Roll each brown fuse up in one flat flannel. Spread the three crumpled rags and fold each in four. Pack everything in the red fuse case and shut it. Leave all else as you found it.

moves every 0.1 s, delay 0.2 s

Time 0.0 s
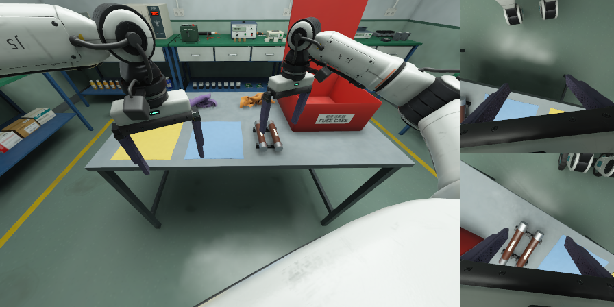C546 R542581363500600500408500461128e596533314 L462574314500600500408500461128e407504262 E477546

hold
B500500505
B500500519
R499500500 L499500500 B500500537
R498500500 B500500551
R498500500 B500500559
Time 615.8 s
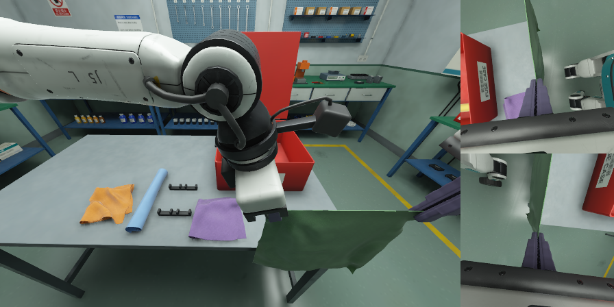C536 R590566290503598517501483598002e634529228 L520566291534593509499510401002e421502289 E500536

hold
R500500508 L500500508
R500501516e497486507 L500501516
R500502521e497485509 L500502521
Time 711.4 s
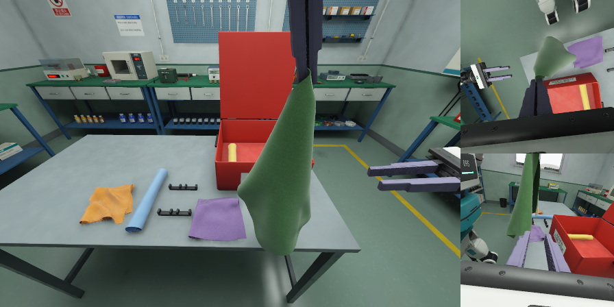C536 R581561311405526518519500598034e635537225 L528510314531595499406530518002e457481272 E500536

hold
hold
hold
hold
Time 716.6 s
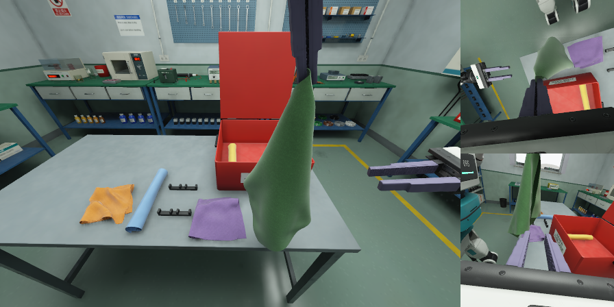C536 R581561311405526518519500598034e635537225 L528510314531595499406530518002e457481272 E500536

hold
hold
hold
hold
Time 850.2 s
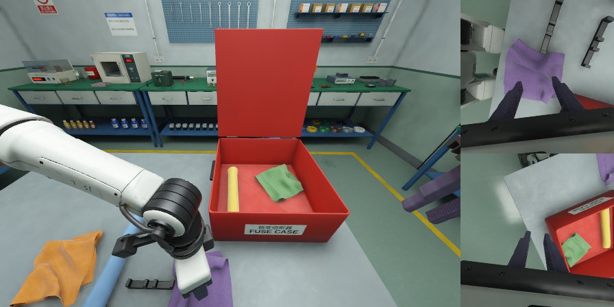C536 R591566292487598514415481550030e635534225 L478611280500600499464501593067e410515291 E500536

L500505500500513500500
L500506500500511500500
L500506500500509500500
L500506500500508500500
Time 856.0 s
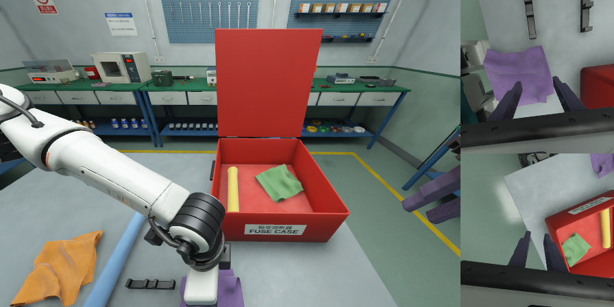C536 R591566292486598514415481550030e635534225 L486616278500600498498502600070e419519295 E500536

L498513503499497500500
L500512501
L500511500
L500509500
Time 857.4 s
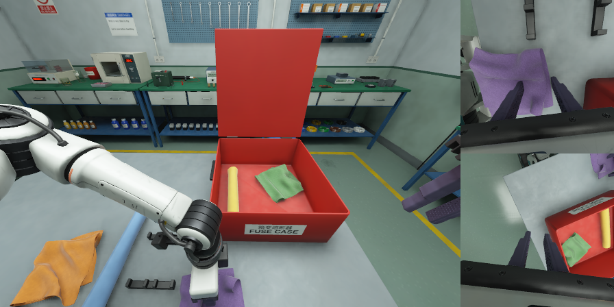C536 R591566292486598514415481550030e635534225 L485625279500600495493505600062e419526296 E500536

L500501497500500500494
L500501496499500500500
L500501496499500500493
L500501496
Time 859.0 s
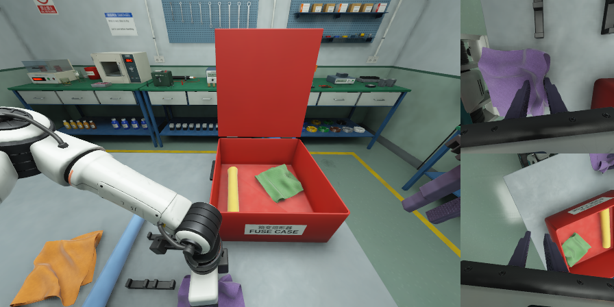C536 R591566292486598514415481550030e635534225 L485625275500600490493510599023e418527296 E500536

L500501495495500499490
L501501494495500500490
L501501493496500500500
L500501495498500500492
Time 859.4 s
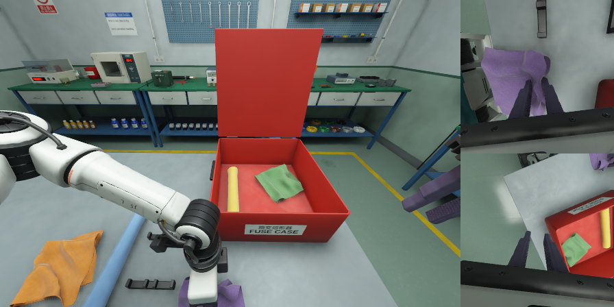C536 R591566292486598514415481550030e635534225 L486625273501599484493516598016e417528296 E500536

L500501496499500500492
L500501497499500500492
hold
L500501499500500500493
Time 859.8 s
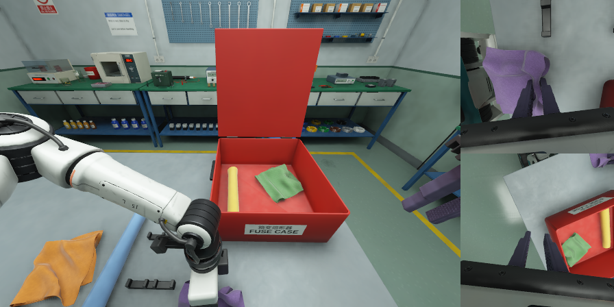C536 R591566292486598514415481550030e635534225 L486625272501599483492517598014e417529296 E500536

L500501500500500500493
L500501500500500500493
hold
hold
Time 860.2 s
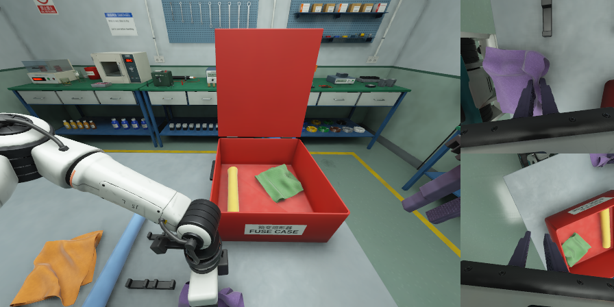C536 R591566292486598514415481550030e635534225 L486625272501598483492517598014e417529296 E500536

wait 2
L499498500502500500500
L499495500504500500500e504490499
L500493500505500500500
L501491500505500500500
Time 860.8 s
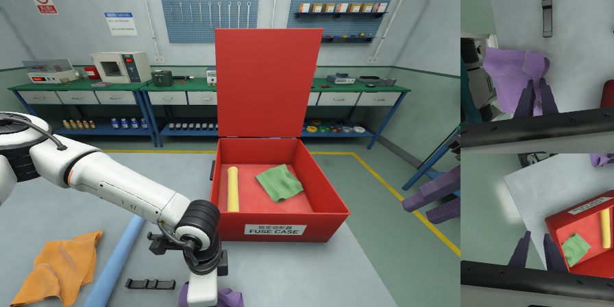C536 R591565292486598514415481550030e635534226 L485623271502599485492515599013e417527296 E500536

L500489501505500500500
L500488502505500501500
L500487503505500501500
L500487503505500501500
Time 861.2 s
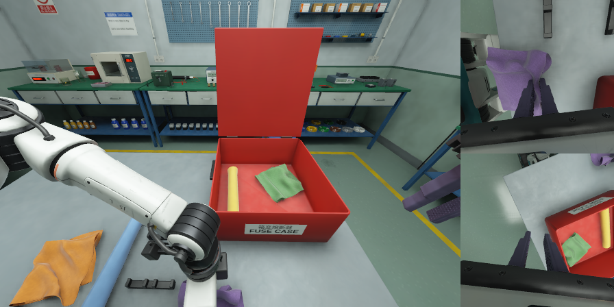C536 R591565292486598514415481550030e635534226 L486619272501600493492507599013e419522296 E500536

L500488503504500501500
L500490502503500501500
L500495501
L500499500
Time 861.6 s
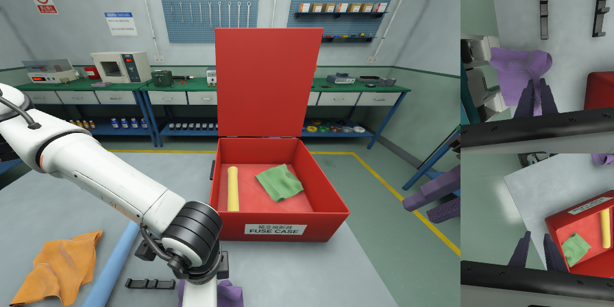C536 R591565292486598514415481550030e635534226 L486613273500600499492500600013e420517295 E500536

L500500500
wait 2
L500493499
L500485498
L500480498
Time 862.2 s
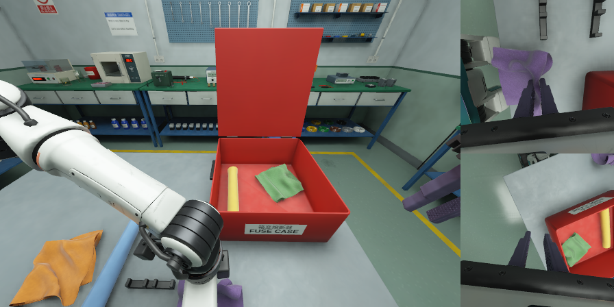C536 R591565292486598514415481550030e635534226 L486613273500600500492500600013e420516294 E500536

L500479498
L500479498
L500479497e497485495
L500482497
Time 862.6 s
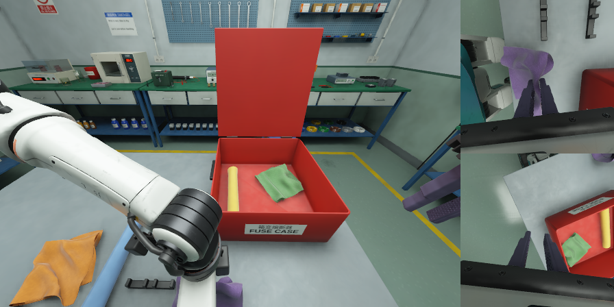C536 R591565292486598514415481550030e635534226 L486604272500600500492500600013e418511292 E500536

L500486498
L500492499
hold
hold
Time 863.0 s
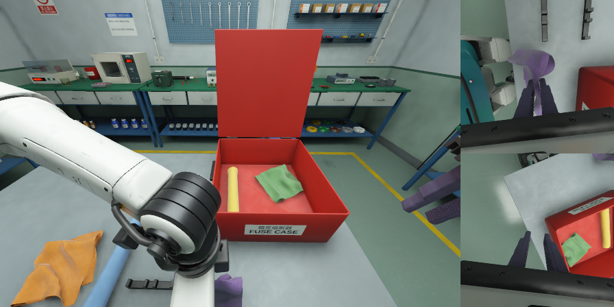C536 R591566292486598514415481550030e635534225 L486597271500600500492500600013e417508291 E500536

hold
hold
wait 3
L501491505501498500500
L502482510501496500500
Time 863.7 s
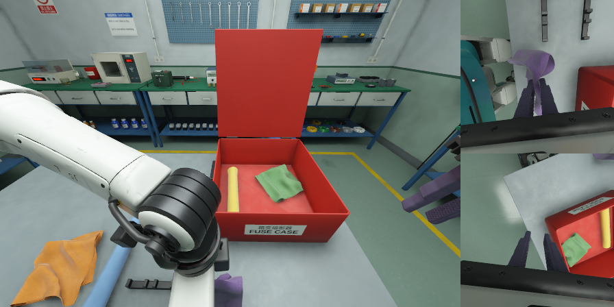C536 R591566292486598514415481550030e635534225 L486597271500600500492500600013e417508291 E500536

L503476512500494500500
L503473513500493500500
L503471515500492500500
L503471515500492500500e497487492
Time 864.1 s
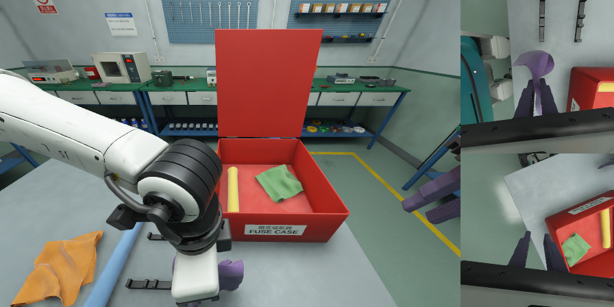C536 R591566292486598514415481550030e635534225 L487587276500600500484500599013e415504288 E500536

L504471515500492500500e500486492
L505471515500491500500e502488494
L507471513500491500500e504489495
L509470512500490499500e505488494
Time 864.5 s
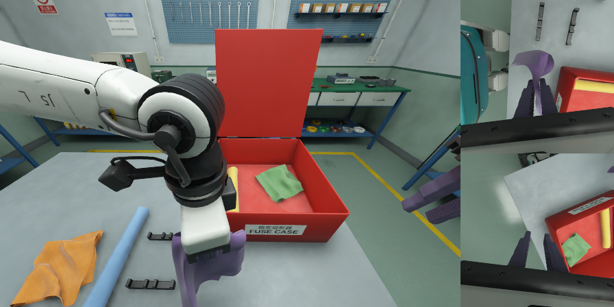C536 R591566292486598514415481550030e635534225 L488574283500600500471500596013e414499285 E500536

L512469512500489497500e504488494
L514469511500488496500
L517470512500487495500
L518474512499487494500
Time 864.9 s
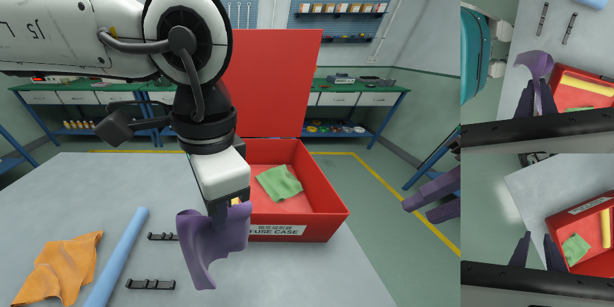C536 R591566292486598514415481550030e635534225 L494561288504600500455502589013e416494283 E500536

L519480514499487494500
L520487515499486494500
L521494519499486493500e509498501
L523499523498485493500
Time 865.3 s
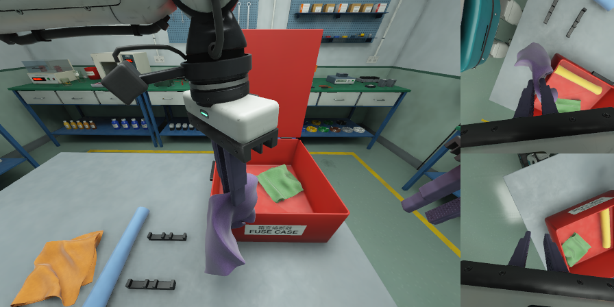C536 R591566292487598514415481550030e635534225 L502551294513599500438508578013e420492283 E500536

L525500527498484492500
L527501530498484491500
L528500531498484491500
L529500531497484491500
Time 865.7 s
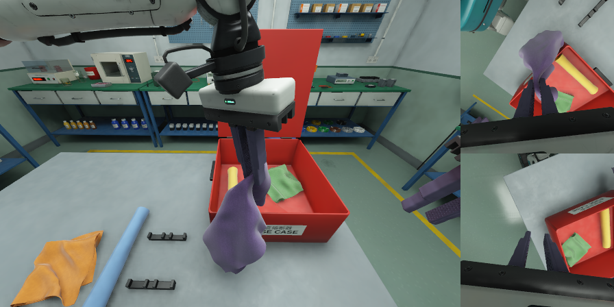C536 R591566292487598514415481550030e635534225 L513551305524597500423519561013e425494285 E500536

L529500529496485491500
L528501527496485492500e519505505
L527504524496485494500
L526509523496485495500
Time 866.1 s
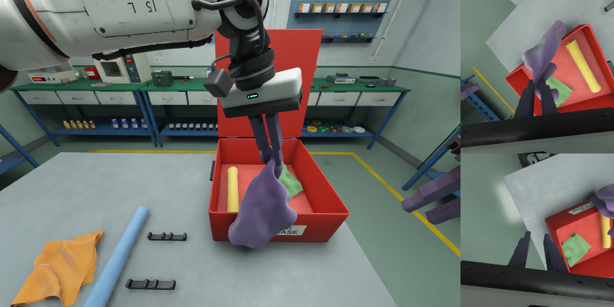C536 R591566292487598514415481550030e635534225 L526551318536593501414533540012e433497288 E500536

L526516522495485495500
L526522522495485495500
L526527520495487496500
L525529516495488497500
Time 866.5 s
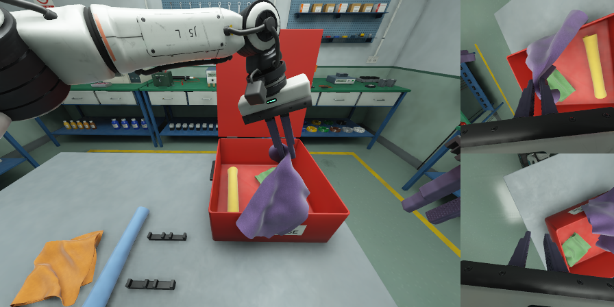C536 R591566292487598514415481550030e635534225 L537558328542591502410541516012e443503291 E500536

L523528512497491497500
L522526508499494498500
L521525504
L521524501
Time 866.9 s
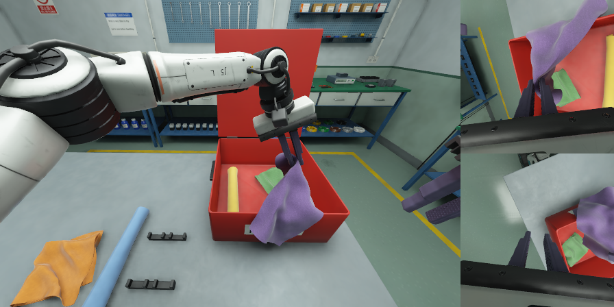C536 R591566292487598514415481550030e635534225 L548570333545589503411545502012e453512293 E500536

L520523500500500500500
L518522499
L515519500
L512515500
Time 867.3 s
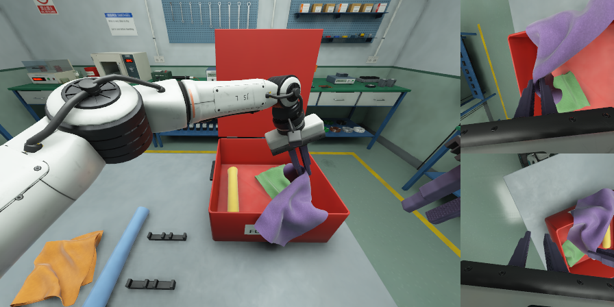C536 R591566292487598514415481550030e635534225 L556581333545589502411545501012e462519293 E500536

L507509500
hold
hold
hold
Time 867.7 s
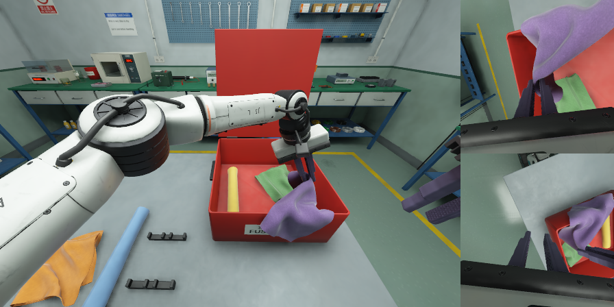C536 R591566292487598514415481550030e635534225 L560585334545589503411545501012e466522292 E500536

hold
hold
hold
hold
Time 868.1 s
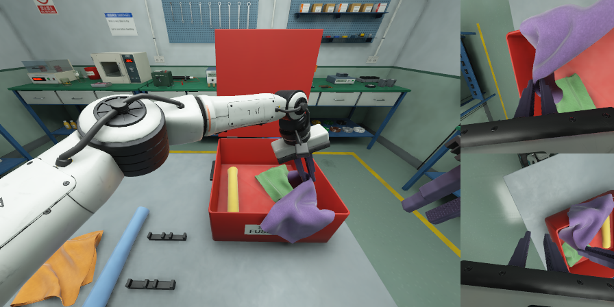C536 R591566292486598514415481550030e635534225 L560585334545589503411545501012e465522292 E500536

hold
hold
hold
hold
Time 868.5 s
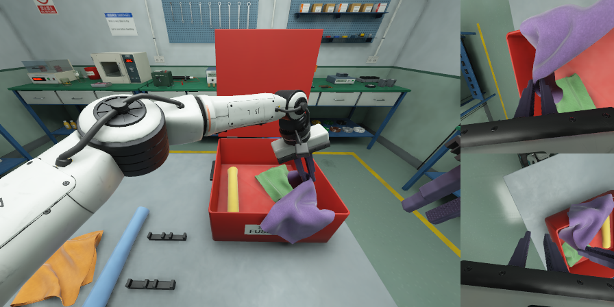C536 R591566292486598514415481550030e635534225 L560585334545589503411545501012e465522292 E500536

L499498499
L494489497
L488479495
L483471493
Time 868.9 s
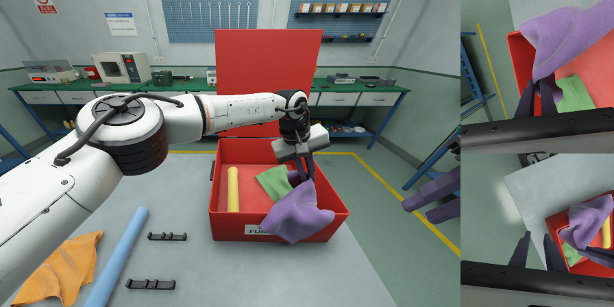C536 R591566292486598514415481550030e635534225 L559583333545589503411545501012e464520293 E500536

L481468491
L480466490
L479466489
L479467488
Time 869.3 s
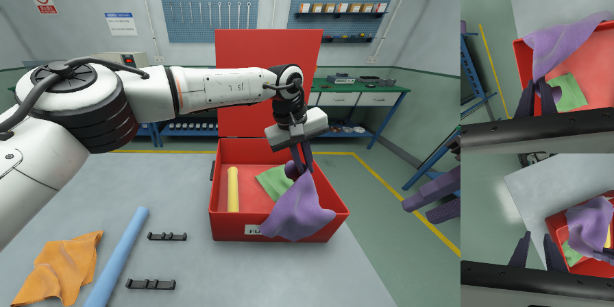C536 R591566292486598514415481550030e635534225 L551569329545589504411545501012e453511293 E500536

L479470487
L479472486
L478472484499501499500
L478472482499501498500e472483492
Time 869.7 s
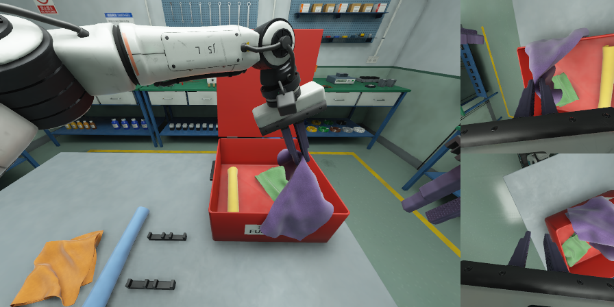C536 R591566292486598514415481550030e635534225 L541555324545589503411545501012e443502291 E500536

L477473480499500498500
L478476478498501498500
L478479477
L479484477498501499500
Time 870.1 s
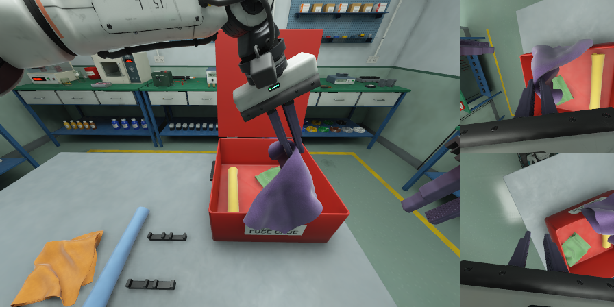C536 R591566292486598514415481550030e635534225 L531544315549587502413549501012e429496287 E500536

L481490476498501499500
L482496475497502500500
L483501473496502500500e480499492
L483504470496502500500
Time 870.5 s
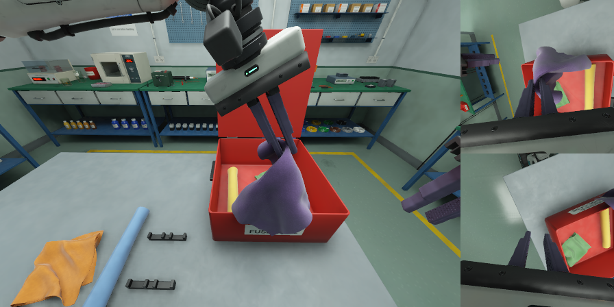C536 R591566292486598514415481550030e635534225 L523539304550587499413550501012e418494284 E500536

L483505469495503501500
L484505470495503501500
L486506472495503500500
L489505475495503500500
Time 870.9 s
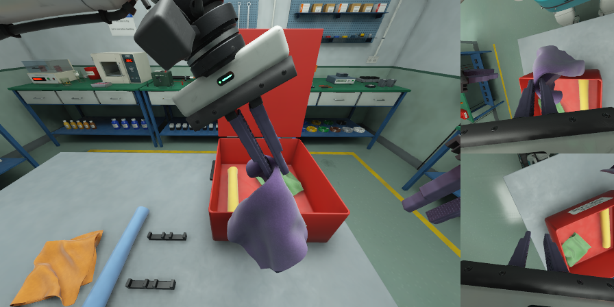C536 R591566292486598514415481550030e635534225 L515540291550586492413550501012e409495281 E500536

L491503481496502501500e491501497
L495502490e495499497
L498501497499501500500e498500499
hold
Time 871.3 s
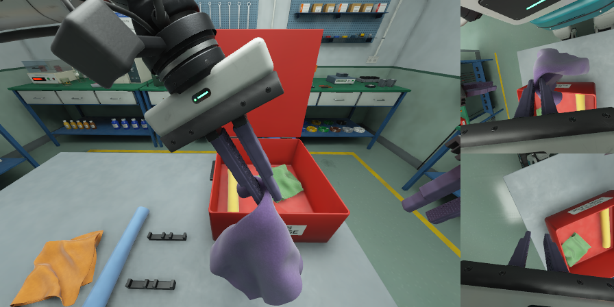C536 R591566292486598514415481550030e635534225 L511542283549586486413550501012e405496279 E500536

hold
hold
hold
hold
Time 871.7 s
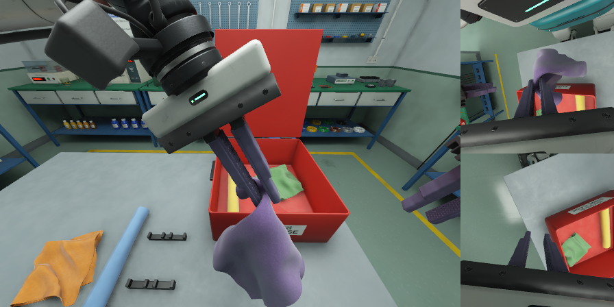C536 R591566292486598514415481550030e635534225 L511542283549586485413550501012e405496279 E500536

hold
hold
hold
hold
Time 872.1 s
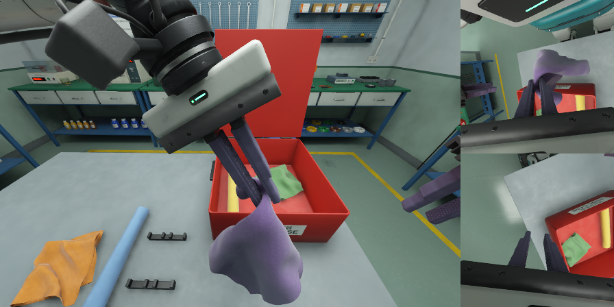C536 R591566292486598514415481550030e635534225 L511542283549586485413550501012e405496279 E500536

hold
hold
hold
hold
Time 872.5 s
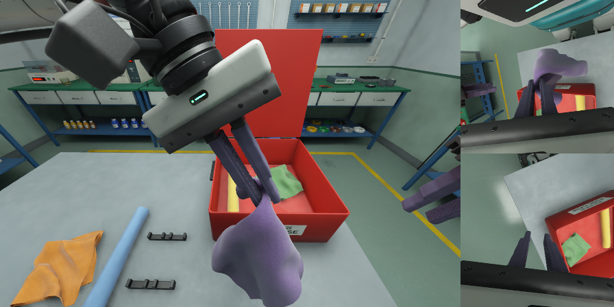C536 R591566292486598514415481550030e635534225 L511542283549586485413550501012e405496279 E500536

hold
hold
hold
hold
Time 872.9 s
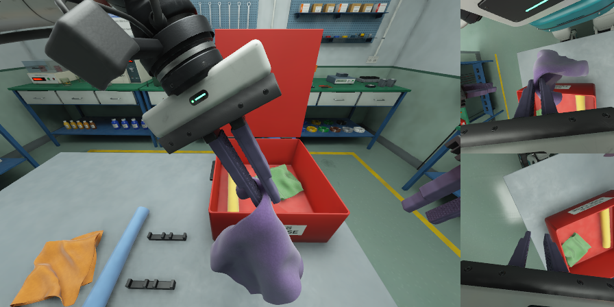C536 R591566292486598514415481550030e635534225 L511542283549586485413550501012e405496279 E500536

hold
hold
E500502
E500518
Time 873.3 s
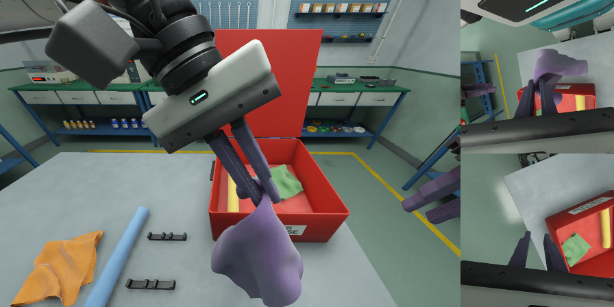C536 R591566292486598514415481550030e635534225 L511542283549586485413550501012e405496279 E500536

E500547
E500576
E500593
E500588
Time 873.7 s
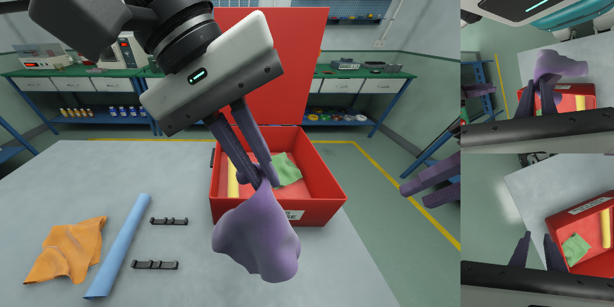C545 R591562294486598514415481550030e635530228 L511539285549586485413550501012e405492282 E500545

E500563
hold
hold
hold
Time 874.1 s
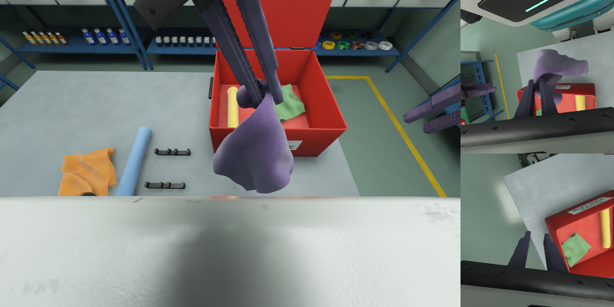C563 R591556300486598514415481550030e635524233 L511533291549586485413550501012e405486287 E500563

hold
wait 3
Le501506504
Le501514510
Le502519513
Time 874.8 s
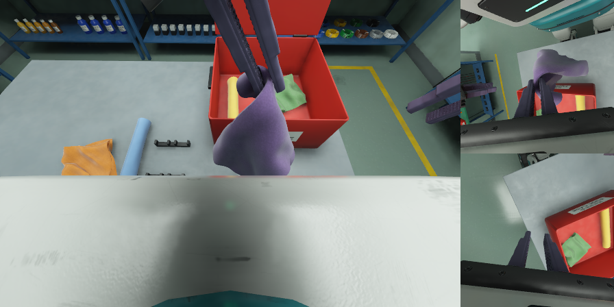C564 R591556301486598514415481550030e635524234 L511532291549586486413550501012e405487288 E500564

Le503521514
L502501500499498500500e505519513
L506502500499494501500e507511509
L509504500498491502500e509500504
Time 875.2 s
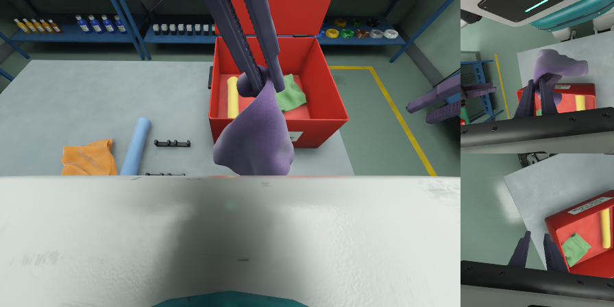C564 R591556301486598514415481550030e635524234 L511533291550586486413550501012e406496294 E500564

L511505501497489502500
L513505502497488502500
L514506501497487502500
L515506501497486501500
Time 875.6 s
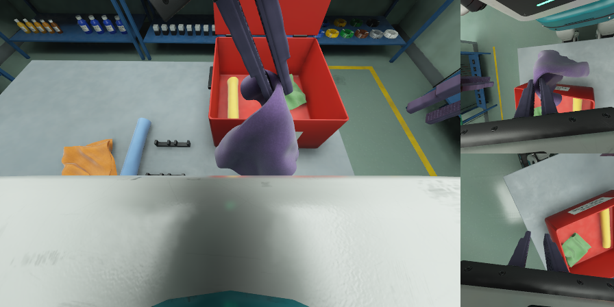C564 R591556301486598514415481550030e635524234 L515534292549587489413547486012e411494295 E500564

L514506502497485501500
L514506502497485501495
L515507502497484501500
L515507501496484501500
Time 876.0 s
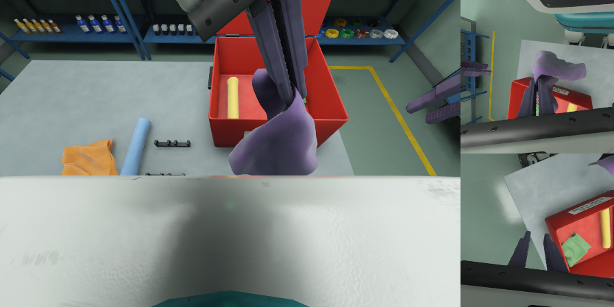C564 R591556301487598514415481550030e635524234 L522537292548587496417544465005e416490295 E500564

L513507502496484500500e512487495
L512507502496484500500
L511506501496485500500
L510506502496485499500
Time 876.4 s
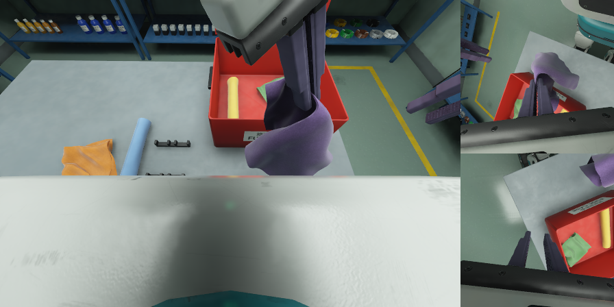C564 R591556301486598514415481550030e635524234 L528540293547588502428540443004e422484293 E500564

L508507502496484499500
L506507501496484499500
L506508501495483499500
L506508502495483498500
